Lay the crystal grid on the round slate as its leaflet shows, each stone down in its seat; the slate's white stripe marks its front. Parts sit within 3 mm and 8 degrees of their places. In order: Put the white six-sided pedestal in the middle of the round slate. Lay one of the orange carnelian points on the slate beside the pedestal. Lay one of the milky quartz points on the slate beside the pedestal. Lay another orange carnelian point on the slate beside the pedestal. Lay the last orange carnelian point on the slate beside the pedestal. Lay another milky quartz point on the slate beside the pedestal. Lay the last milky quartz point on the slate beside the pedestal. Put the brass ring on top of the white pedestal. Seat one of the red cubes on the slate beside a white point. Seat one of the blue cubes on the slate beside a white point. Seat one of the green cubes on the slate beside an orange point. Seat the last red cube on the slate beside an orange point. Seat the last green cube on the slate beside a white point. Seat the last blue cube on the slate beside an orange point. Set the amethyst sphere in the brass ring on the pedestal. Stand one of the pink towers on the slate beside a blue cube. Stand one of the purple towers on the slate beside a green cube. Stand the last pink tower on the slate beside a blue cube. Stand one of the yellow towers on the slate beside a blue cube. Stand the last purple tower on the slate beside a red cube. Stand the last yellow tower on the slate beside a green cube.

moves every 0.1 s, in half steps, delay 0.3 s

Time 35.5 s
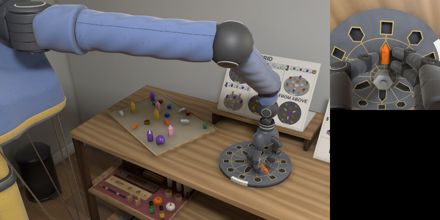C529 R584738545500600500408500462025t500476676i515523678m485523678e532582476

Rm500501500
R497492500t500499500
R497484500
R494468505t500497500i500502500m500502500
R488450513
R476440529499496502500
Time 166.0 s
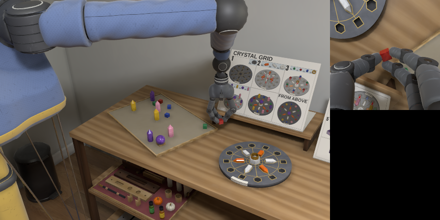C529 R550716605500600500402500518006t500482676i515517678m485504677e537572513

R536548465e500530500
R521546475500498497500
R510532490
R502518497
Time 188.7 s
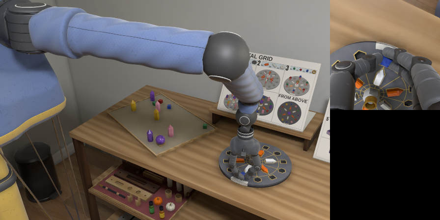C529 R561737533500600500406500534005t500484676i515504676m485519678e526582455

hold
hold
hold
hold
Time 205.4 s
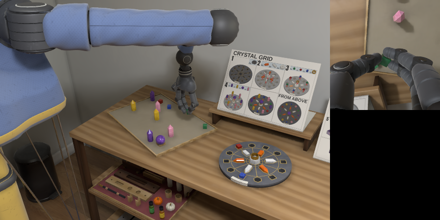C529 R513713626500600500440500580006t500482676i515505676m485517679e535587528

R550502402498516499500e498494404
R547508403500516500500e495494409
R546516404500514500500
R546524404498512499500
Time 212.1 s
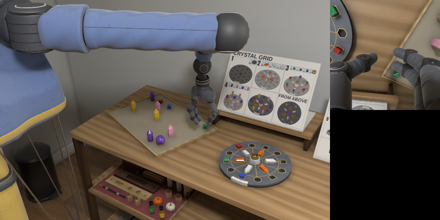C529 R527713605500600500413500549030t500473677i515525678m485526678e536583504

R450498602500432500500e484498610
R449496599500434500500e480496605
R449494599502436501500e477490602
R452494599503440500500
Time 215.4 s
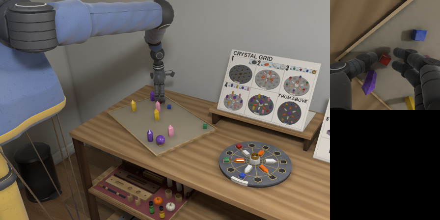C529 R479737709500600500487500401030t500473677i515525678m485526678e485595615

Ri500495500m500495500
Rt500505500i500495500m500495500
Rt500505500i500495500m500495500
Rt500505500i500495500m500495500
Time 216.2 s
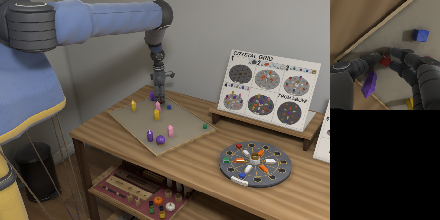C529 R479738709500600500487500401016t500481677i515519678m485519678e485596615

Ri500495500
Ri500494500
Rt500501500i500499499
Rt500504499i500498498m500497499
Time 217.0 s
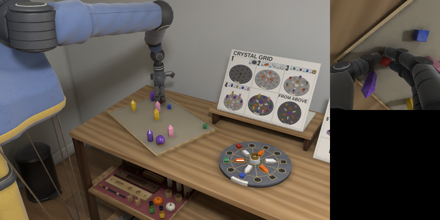C529 R479738709500600500487500401010t500481676i515509677m485519678e485596615

hold
Ri500499500
hold
R497490498i500499500m500492497
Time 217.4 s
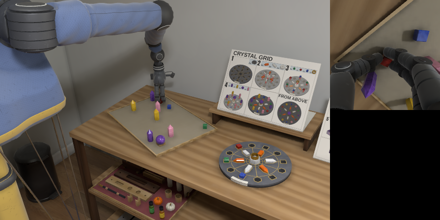C529 R479738709500600500487500401006t500484676i515506676m485519678e485596615

R498478496
R504460488e514472495
R511448476
R524442453499502502500
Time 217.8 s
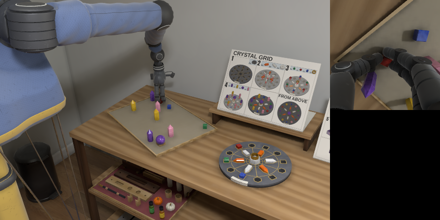C529 R478738709500600500487500401006t500484676i515505676m485519678e485595615

R536440435499504502500
R547446420499506502500
R549452414499506502500
R551460411497508500500
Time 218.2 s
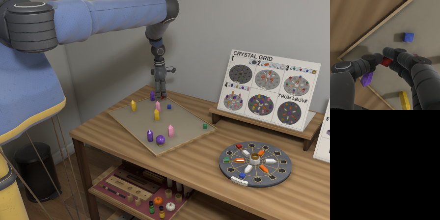C529 R481728704500600501486501401005t500484676i515504676m485519678e493587609

R551466408497508500500
R552474406497508500500e554476423
R554478406499510502500e552476419
R554484406499510502500e549486414
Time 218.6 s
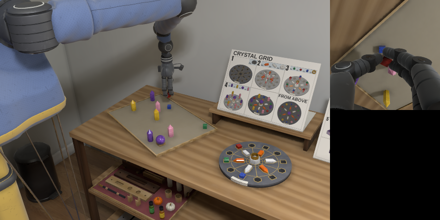C529 R492718687500600501482501402005t500484676i515504676m485519678e509578593

R557488406499510502500e547494413
R556496404497510500500
R556496404498512499500
R556498407498512499500
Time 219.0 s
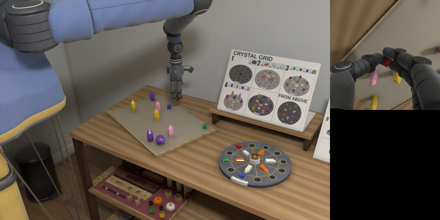C529 R504714667500600501475501403005t500484676i515504676m485519678e521572574

R557502406499512502500e530496415
R557502406499512502500
R556498407500512500500
R556498407498512499500
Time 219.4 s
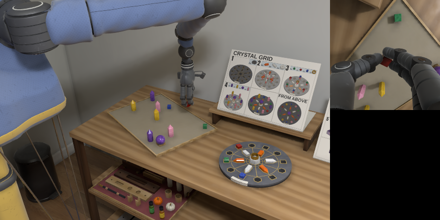C529 R516714647500600500467500406005t500484676i515504676m485519678e529571554

R557496406498512499500
R556494407499510502500e514494413
R556492407499510502500e511490414
R557488410498512499500
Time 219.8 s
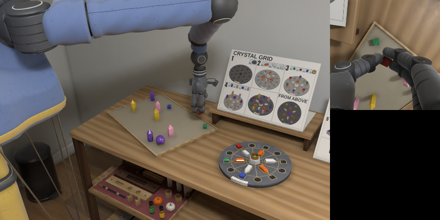C529 R529714627500600500459500409005t500484676i515504676m485519678e534570535

R558488408498512499500
R557488410500510500500
R556490407500510500500
R556494407498510499500e497520413
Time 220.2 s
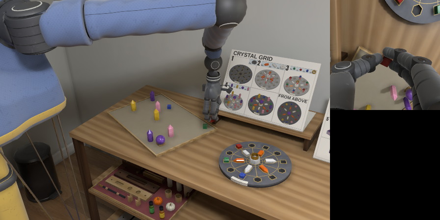C529 R540713609499600500453500412005t500484676i515504676m485519678e537568515

R558496408498510499500
R559500407498510499500
R559502410500510500500
R556510407500510500500
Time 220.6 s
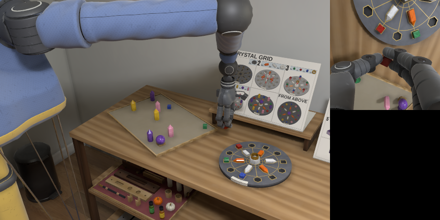C529 R555712587500600500445500416005t500484676i515504676m485519678e536569496

R557514410498508499500m500491497
R555522412498508499500e490512460
R555528412500508500500e492512467
R554534413501508498500e492520467
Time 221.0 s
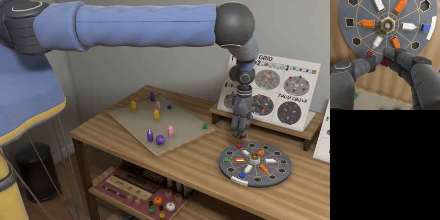C529 R568713567499600500439500421005t500484676i515504676m485519678e534571480

R552536416500506497500e490528470
R544548420e491546476
R540546432e494538488
R531544448e499526504
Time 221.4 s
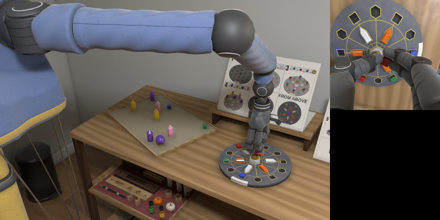C529 R580719549499600500435500424005t500484676i515504676m485519678e532573471

R521538465
R509526482
R502516491
R500506497
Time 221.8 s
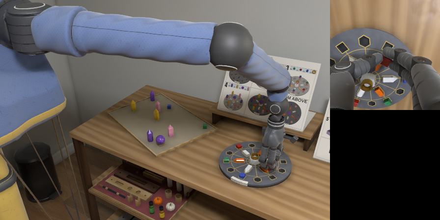C529 R590730534499600499434499425005t500484676i515504676m485519678e530580467

hold
hold
hold
R496498499503504500500
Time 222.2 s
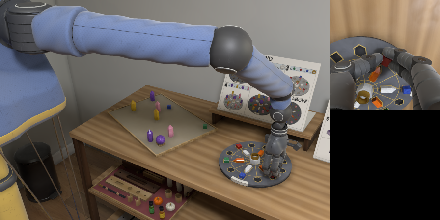C529 R591735531500600499434499425005t500484676i515504676m485519678e530582468

R497502498503508500500
R495504496502508501500
R497504500
R497504500
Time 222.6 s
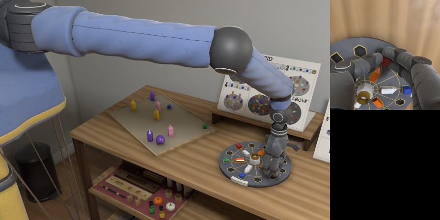C529 R591736531500600500432500426005t500484676i515504676m485519678e530582468

R497502500
R497502500
R497502500
R497502500
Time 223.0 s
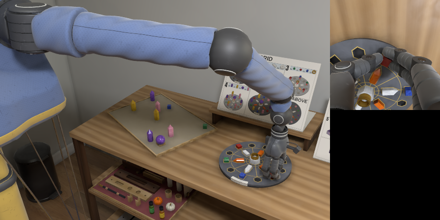C529 R591737531499600501430500428005t500484676i515504676m485519678e530583468

hold
R497496500
hold
hold
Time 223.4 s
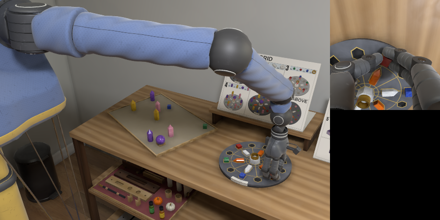C529 R591738531499600501430500428005t500484676i515504676m485519678e530584468

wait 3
Rt500503499m500492497
Rt500501500m500497499
Rt500499500i500501500m500501500
Rt500498500i500502500m500502500
Rt500497500i500504500m500503500
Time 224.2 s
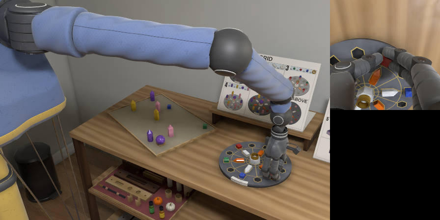C529 R591738531499600501431500428005t500484676i515504676m485519678e530584468

Rt500496500i500505500m500504500
Rt500492500i500515501m500507500
Rt500491500i500515502
Rt500492501
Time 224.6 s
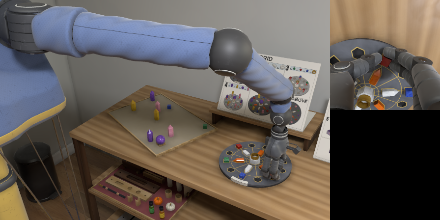C529 R591738531500600501430500428009t500482676i515506676m485521678e530584468

Rt500497500i500506501
Rm500499500
Rt500503499i500499499m500497499
Rt500506499i500496499m500494499
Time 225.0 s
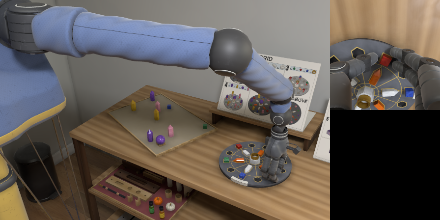C529 R591738531500600501430500428028t500473676i515520677m485527678e530584468

Rt500507499i500495499m500494499
Rt500505499m500496499
Rt500498501i500504501m500501501
hold
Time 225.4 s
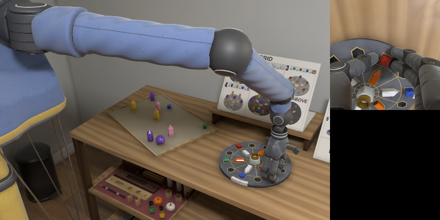C529 R591738531499600501430500428025t500475675i515521677m485525677e530584468

R497494500
R497492500t500498501
hold
hold
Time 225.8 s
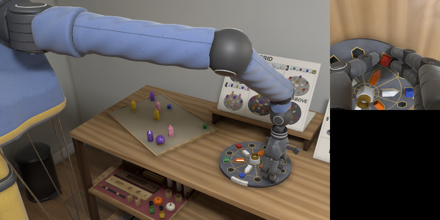C529 R591738531500600501430500428023t500477676i515522677m485523678e530584468

hold
R497488500
R496476502
R491458506
R485444514t500498500i500503500m500502500
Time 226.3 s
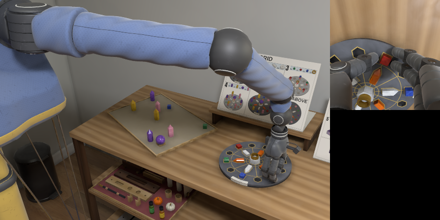C529 R591737531499600501430500428026t500475677i515523678m485523678e530583468

R469434535500506500500
R457432555498514499500
R447440572498522499500
R442450579497528500500e511488533
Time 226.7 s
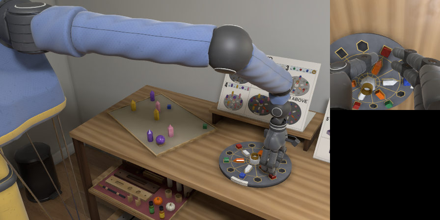C529 R589728533500600501430501428028t500474677i515524678m485524678e529580465

R441462580499534502500e513494540
R443470580500538500500e514500542
R448480571500538500500e512506541
R451486570500538500500
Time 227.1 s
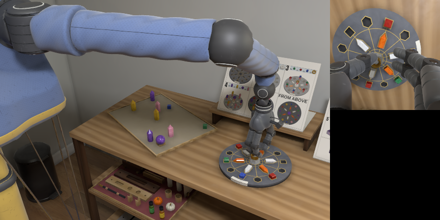C529 R578717548501600500419501442030t500473677i515526678m485525678e530577465

R452494564499538502500
R452496564499538502500
R452496564500538500500
R450494565500538500500e508510546
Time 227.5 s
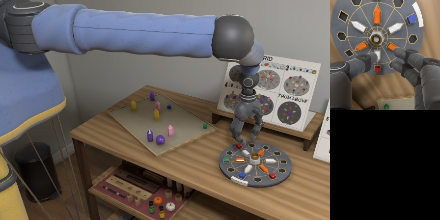C529 R568714564501600500406501467030t500473677i515526678m485525678e532576473

R445492564500538500500e509508552
R441492566500536500500e508510553
R442492569500536500500e507514555
R441494573500538500500e506514559
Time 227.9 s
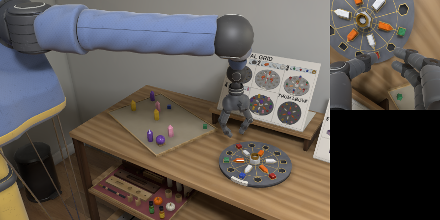C529 R558713577500600499400500495030t500473677i515526678m485525678e534579482

R441500580500538500500e505520568
R441504586501538498500e503522580
R448510594501536498500
R456520597500532500500
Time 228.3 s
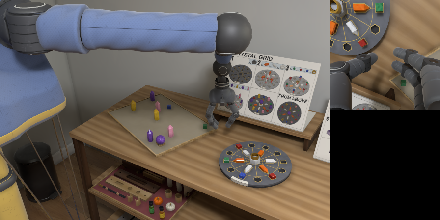C529 R546713593500600499403500523030t500473677i515526678m485525678e536580494

R466528599500528500500
R472538599500526500500
R481544590501518498500e484538595
R488546580501510498500e482534581
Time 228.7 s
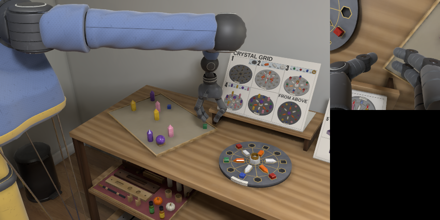C529 R536716613500600499411500546030t500473677i515526678m485525678e536585512

R492544561501504498500e482532564
R495540541e484532548
R497528520e490520527
R497518508
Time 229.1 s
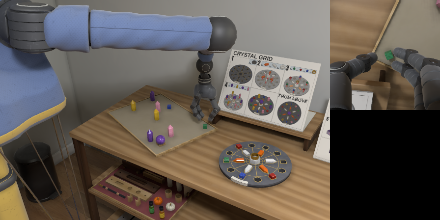C529 R533727631499600498418500557030t500473677i515526678m485525678e533593533

R499506502
hold
hold
hold
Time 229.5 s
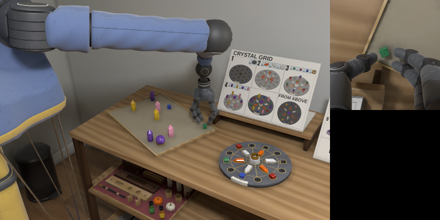C529 R533732636500600499418501557030t500473677i515526678m485525678e531597540

R498502499503500500500
R500510500
R501516498
R500516500
R498516499
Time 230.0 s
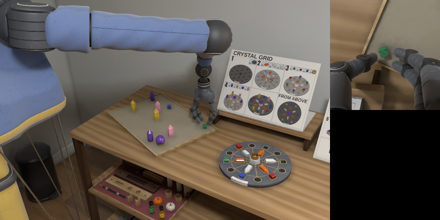C529 R533733636500600500418500557030t500473677i515526678m485525678e531598539

R498512499
hold
R497498500
Rt500504500i500497500m500496500
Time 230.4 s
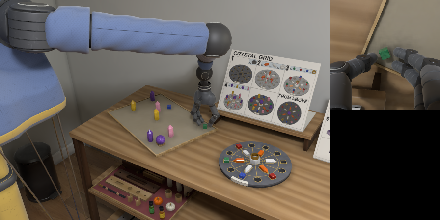C529 R534737636500600500418500557030t500473677i515526678m485525678e530600540

Rt500505500i500496500m500495500
Rt500505500m500495500
Rt500505500i500496500m500495500
Rt500505500i500496500m500495500
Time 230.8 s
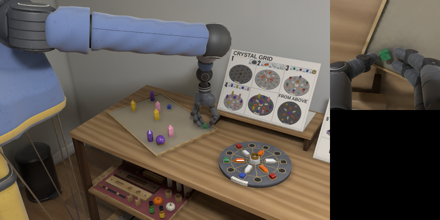C529 R534738636500600500418500557030t500473677i515526678m485525678e530601540

Rt500505500i500496500m500495500
Rt500505500i500496500m500495500
Rt500501500i500501500m500495500
Rt500499500i500501500m500495500
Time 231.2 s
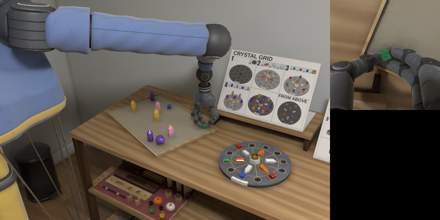C529 R534738636500600500418500557017t500480677i515521678m485518678e530601540

Rm500495500
Rm500495500
Rt500502499i500499499m500499499
Rt500506498i500496499m500498499
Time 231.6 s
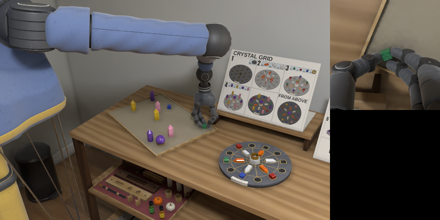C529 R534738636500600500418500557012t500482677i515521678m485513678e530601540

Rt500509497i500494498m500497498
Ri500493498m500496498
hold
Ri500492498
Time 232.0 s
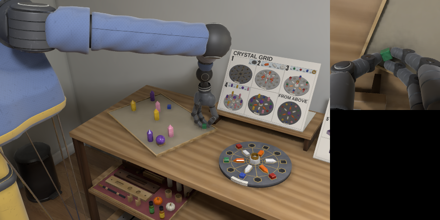C529 R534738636500600500418500557009t500483676i515520678m485509678e530601540

hold
hold
R497488500
R497478498
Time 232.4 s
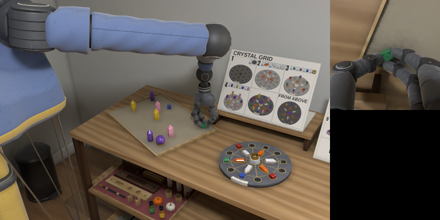C529 R534738636500600500418500557006t500485676i515520678m485507676e530601540

R498460493
R497444483
R499430462500504500500
R502428440500510500500
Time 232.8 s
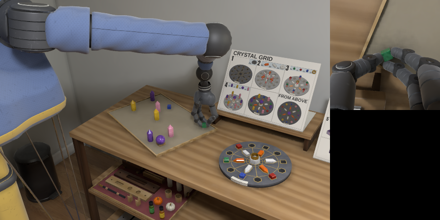C529 R534736636500600500418500557006t500485676i515520678m485507676e530600539

R511434418500520500500e517468416
R516448407499528502500e514472411
R527460410499534502500e509478410
R535472416499538502500e505488416
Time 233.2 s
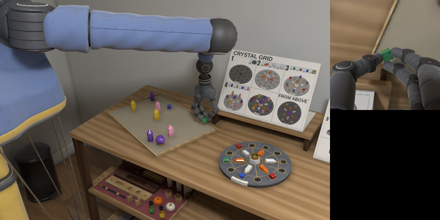C529 R534723628501600501419500559006t500485676i515520678m485507676e534593528

R543480428499538502500e501494431
R550484440499538502500e499496444
R554488448500538500500e499496454
R556492452498538499500e497502463
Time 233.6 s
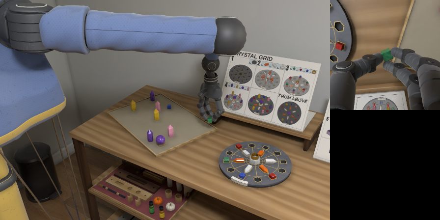C529 R540715609501600501436500577006t500485676i515520678m485507676e536588509

R559494454498538499500e497506468
R558494458500538500500i500491497m500499500e497502473
R555496456500538500500
R554494458498536499500
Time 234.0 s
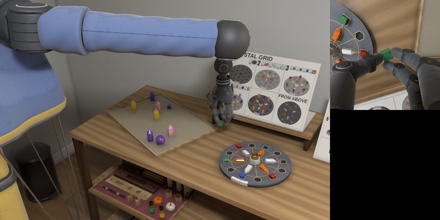C529 R550713599500600501456499590006t500485676i515520678m485507676e535587498

R552496459498536499500
R551498458500538497500
R549498457500538497500
R549498454501538498500
